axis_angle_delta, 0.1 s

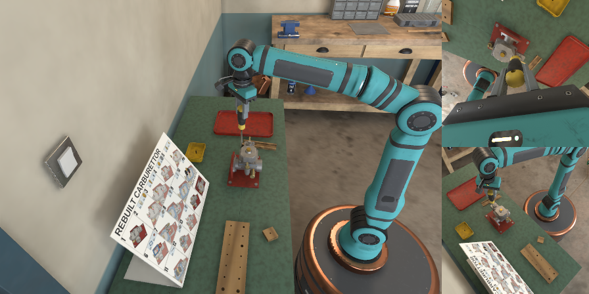R 634 49 284, 0 0 -100, 83 -56 0, 31. Camera 338 846 871, 33 -67 -66, -91 -41 -4

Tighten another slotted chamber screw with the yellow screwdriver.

position: 0.0 0.1 0.0; rotation: 0.00 0.00 -1.00 32.0; gripper: 2.2
